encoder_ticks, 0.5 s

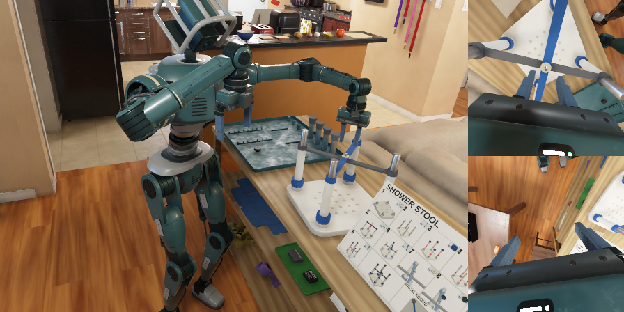R joints 105 43 -69 108 -67 115 -108, 377 -178 478, 0 0 -100, 0 100 0, 110. L joints 96 50 -92 79 93 -94 127, 534 328 315, 0 0 -100, -99 -14 0, 42. Torso joints 486. Base. Camera 963 -926 909, -54 69 -48, 78 63 4
3248,2540,1261,3281,1280,3359,824,110,3144,2620,1000,2948,3110,984,3491,42,486,0,0,2048

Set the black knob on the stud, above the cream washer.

3251,2536,1261,3282,1282,3359,829,110,3146,2623,1002,2949,3112,979,3489,42,486,-4,3,2058
